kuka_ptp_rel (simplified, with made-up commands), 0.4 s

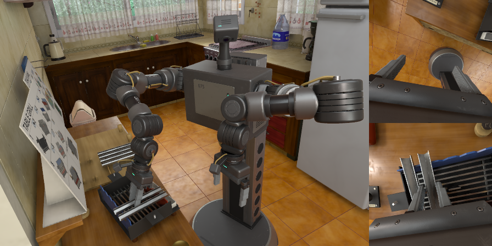R joints 106 -4 -116 86 -67 -3 8, 593 -15 121, 36 -5 -93, -13 -99 0, 28. L joints 122 45 -112 132 -73 14 -18, 422 279 204, 5 -4 -100, -23 -97 3, 110. Torso joints 683. Base. Camera 954 646 785, -62 -64 -45, -68 73 -8

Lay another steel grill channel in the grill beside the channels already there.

R: PTP_REL {A1 2.54, A2 3.12, A3 1.86, A4 3.88, A5 -1.42, A6 1.64, A7 0.65}
L: PTP_REL {A1 -0.01, A2 -0.18, A3 0.03, A4 -0.06, A5 0.00, A6 0.04, A7 0.12}
